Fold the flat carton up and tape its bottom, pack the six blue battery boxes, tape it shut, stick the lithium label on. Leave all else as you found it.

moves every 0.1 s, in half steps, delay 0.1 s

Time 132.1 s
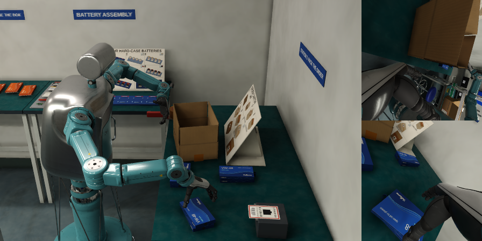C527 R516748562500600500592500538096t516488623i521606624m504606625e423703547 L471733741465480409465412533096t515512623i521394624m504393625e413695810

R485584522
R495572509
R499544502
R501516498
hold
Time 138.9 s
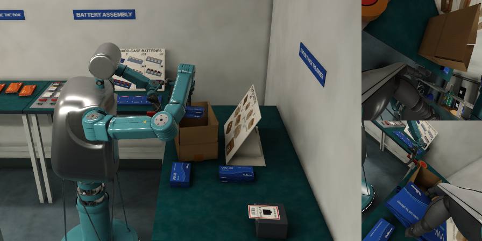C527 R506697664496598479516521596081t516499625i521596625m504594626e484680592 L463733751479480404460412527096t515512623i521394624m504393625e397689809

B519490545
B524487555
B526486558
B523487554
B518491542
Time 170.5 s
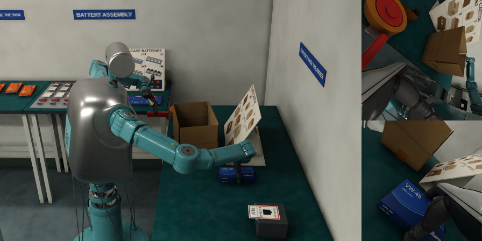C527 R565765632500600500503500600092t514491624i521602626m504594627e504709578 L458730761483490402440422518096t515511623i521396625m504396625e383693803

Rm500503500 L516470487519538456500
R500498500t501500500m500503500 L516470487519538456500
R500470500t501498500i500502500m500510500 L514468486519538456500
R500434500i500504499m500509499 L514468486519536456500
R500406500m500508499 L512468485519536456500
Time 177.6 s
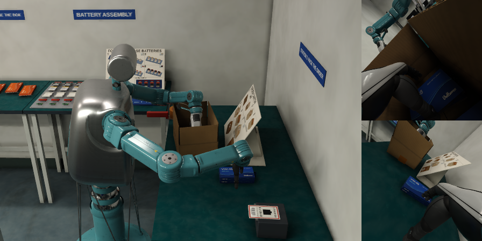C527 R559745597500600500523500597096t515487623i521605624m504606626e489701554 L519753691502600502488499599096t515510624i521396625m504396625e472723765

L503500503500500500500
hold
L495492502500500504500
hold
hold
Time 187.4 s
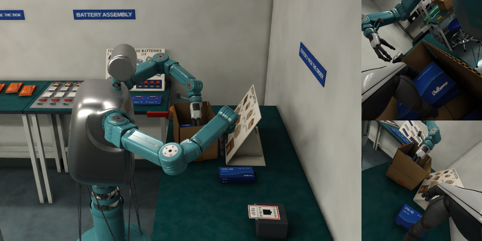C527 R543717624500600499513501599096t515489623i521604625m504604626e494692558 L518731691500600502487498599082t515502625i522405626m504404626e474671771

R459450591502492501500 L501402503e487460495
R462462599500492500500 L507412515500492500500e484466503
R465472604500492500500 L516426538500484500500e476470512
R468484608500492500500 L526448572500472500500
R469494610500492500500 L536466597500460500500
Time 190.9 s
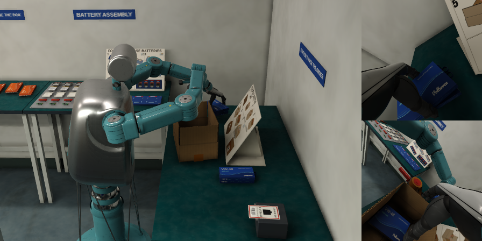C527 R515709720500600498489502599096t515489624i521604625m504604626e505672628 L556753794500600500411500455083t515502625i521404627m504404625e464684784

Re485446494
Re483448500 Le500500500
Re478450500
Re476452506 L500498500
Re475456510
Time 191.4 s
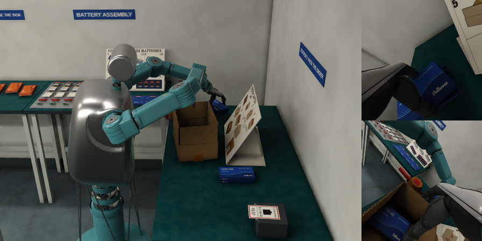C527 R516709720500600498489502599096t515489624i521604625m504604626e500658628 L556753794500600500411500455083t515502625i521404627m504404625e464684784

Re479466511
hold
hold
hold
R499538502e519532496 L500520500
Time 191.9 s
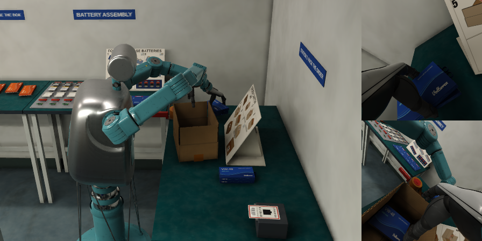C527 R516709720500600498489502599096t515489624i521604625m504604626e498654630 L556753794500600500411500455083t515502625i521404627m504404625e464684784

R501576503500498500500e533562493 L500540500
R504594501e534570496 L500546500
R502588501e526566495 L500534500
R498584499e523568496 L498528499
R497582501e519570496 L501524498t500474501i499516502m501510500
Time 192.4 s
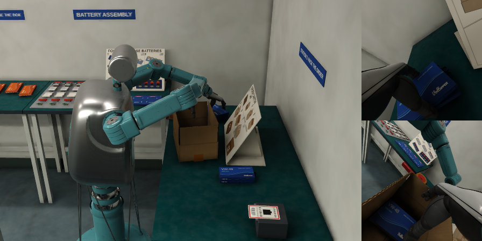C527 R516728720500600498488502599096t515489624i521604625m504604626e505670628 L556761794500600500411500455083t515502625i521404627m504404625e466688783

R500586500e516574497 L500522500t500491501i500505501m500503500
R502578501e511570500 Lt500501500i500499500m500499500
R500564500e507562498 L500506500m500498500
R500548500e503550497 L500506500t500500501i500498500m500497500
R500528500 Lt501500501i500499500m500497500
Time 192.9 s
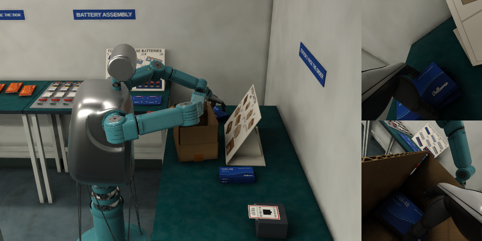C527 R516746720500600498488502599096t515489624i521604625m504604626e507685628 L556764794500600499411500455088t514505624i521402626m504403625e466689782

Lt501502500i500498500m500493500
L499506502t502502500i500497499m500492500
Lt502501500i500496499
L500504500t501501500i499496499
hold
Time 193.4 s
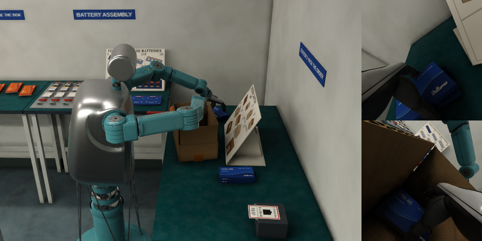C527 R516750720500600498488502599096t515489624i521604625m504604626e508689628 L556765794500600500411500455096t515512623i522395624m504394626e466690782

Li500499500
Re499490502
Re497470507
Re494456511
Re491454514
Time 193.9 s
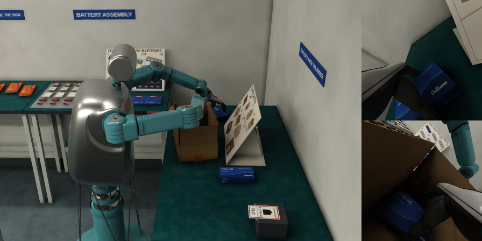C527 R516750720500600498488502599096t515489624i521604625m504604626e507683629 L556765794500600500411500455096t516513623i521395624m504394626e466690782

Re490458515
Re488460515
Re488466515
hold
hold
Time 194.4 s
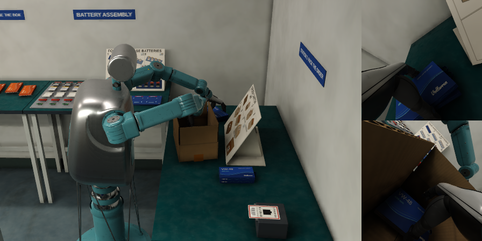C527 R516750720501600498488502599096t515489624i521604625m504604626e504675633 L556765794500600500411500455096t516513623i521395624m504394626e466690782

Li500498499
hold
hold
R500516500 L500480500t499499500
R500532500 L500460500i500497499
R500540500e508542497 L500446500
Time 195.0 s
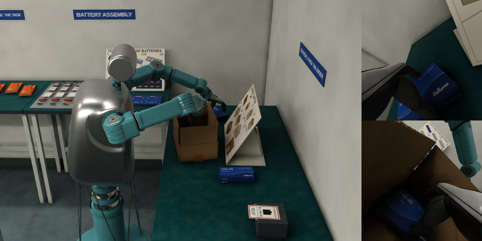C527 R516753720500600498488502599096t515489624i521604625m504604626e505677633 L556761794500600500411500455096t515512623i521396625m504394626e465688783

R500540500e508548495 L497444501i500498499
R502540501e506546496 L501434498
R500536500502500501500e504538495 L500430500
R500524500e503526499 L500452500t501500500
hold
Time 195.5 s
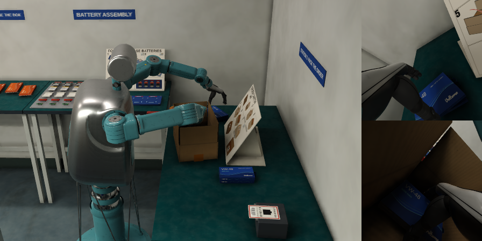C527 R516762720500600499488501599096t515489623i521604625m504604626e506687632 L556745794500600500411500455096t515512623i521394624m504394626e463681785

hold
Ri500496501m500498500
Rt500507502i500493502m500499500 L500500500
Rt500521504i499485503m500494500
Rt501534504i499478503m500490501
Rt501536503i499476503m501489501
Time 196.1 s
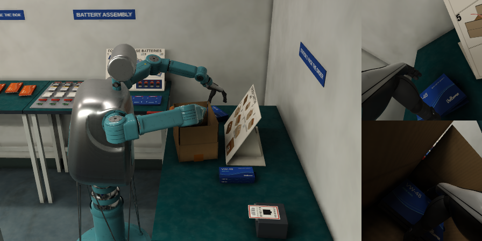C527 R516762720500600499488501599091t515494625i521599626m504601626e506687632 L556745794500600500411500455096t516512623i521394624m504394626e463681785

Ri499476502
Rt501532501i499475502
Ri499474502m500495500
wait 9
Rt503531501i499477502
hold
hold
hold
hold
hold
hold
R500480500
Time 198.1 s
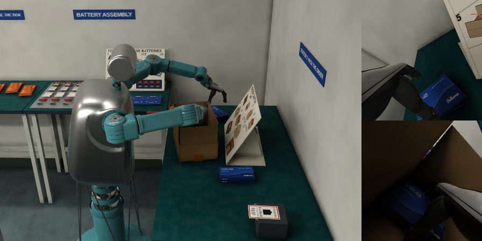C527 R516762720500600499488501599083t515498626i521597626m504596626e506687632 L556745794500600500411500455096t516512623i521394624m504394626e463681785

R500456500e505488487
R500432500500500500500e506486479
R500418500e505484481
R500406500e505484482
R500402500e504490484
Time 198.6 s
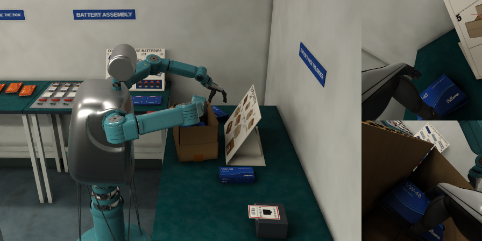C527 R516745720500600499488501599083t515499626i521597626m504596626e507683628 L556745794500600500411500455096t516512623i521394624m504394626e463681785

R502402501e501484492
R503402499
R500400500
R499402497
R499412487t502529501i499476502
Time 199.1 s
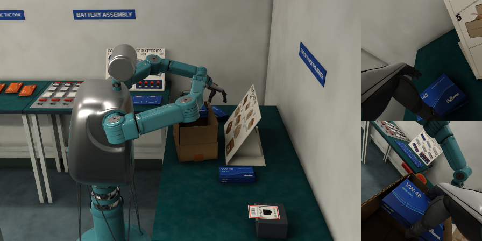C527 R516719720500600499488501599083t515499626i521597626m504596626e507675627 L556745794500600500411500455096t516512623i521394624m504394626e463681785

R497422469e497458473
R494442436e504462438
R491462405e509472403
R489474389e507482387
R490476385
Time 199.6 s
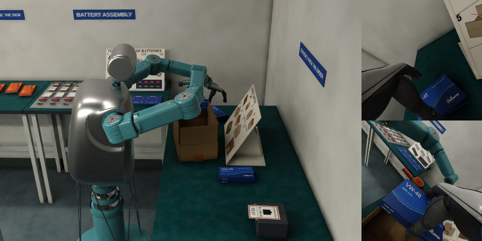C527 R514705701500600499488501599083t515499626i522597626m504596626e507667609 L556745794500600500411500455096t516512623i521394624m504394626e463681785

R490474387
R488474386499500502500
R488480384e477500393
R490486385
R490502387499500502500
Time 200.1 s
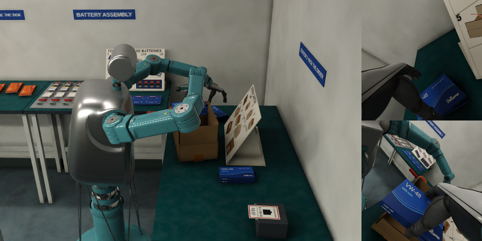C527 R512699674500600500488500599082t515499626i522597626m504596626e505667586 L556745794500600500411500455096t516512623i521394624m504394626e463681785

R489522389
R491548400
R492572414e458546420
R494592431499502502500e459548433
R493600444e461546445
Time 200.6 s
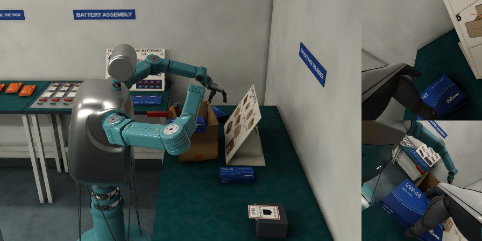C527 R509713647500600500489500599082t515499626i522597626m504596626e492678557 L556745794500600500411500455096t516512623i521394624m504394626e463681785

R494606453500500500500e465546457
R495608457e466544461
R496608460
R495606462
R496602464
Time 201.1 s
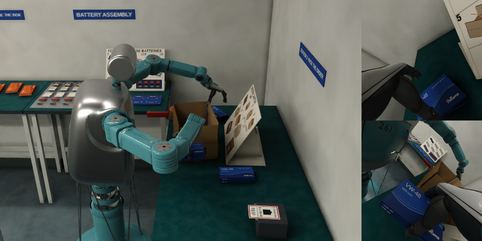C527 R508741636500600500489500599082t515499626i522597626m504596626e483690548 L556745794500600500411500455096t516512623i521394624m504394626e463681785

R496592466
R498562476t501528501m499494500
R498528489
R499508497
hold
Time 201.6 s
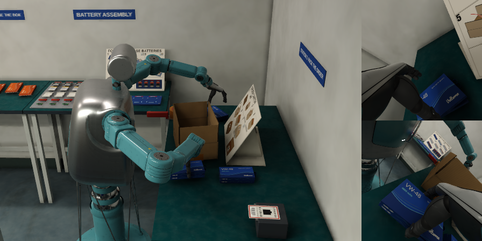C527 R507755631500600500489500599082t515499626i521596626m503596626e480695545 L556745794500600500411500455096t516512623i521394624m504394626e463681785

hold
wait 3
R500518500
R500536500
R500544500
R500542500t500521502i499483502m501496501
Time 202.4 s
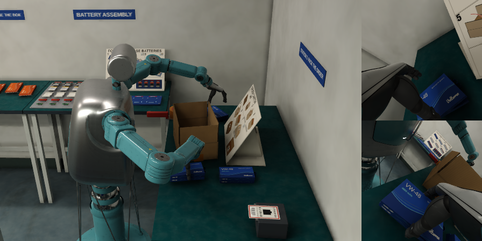C527 R507760631500600500489500599082t515499626i521596626m503596626e480698546 L556745794500600500411500455096t516512623i521394624m504394626e463681785

R500528500t500507501i500494501m500498500
Rt500499500i500501500m500501500
Ri500501500
Rt500500501i500501501m500502500
Rt500501500i500500501m500503500
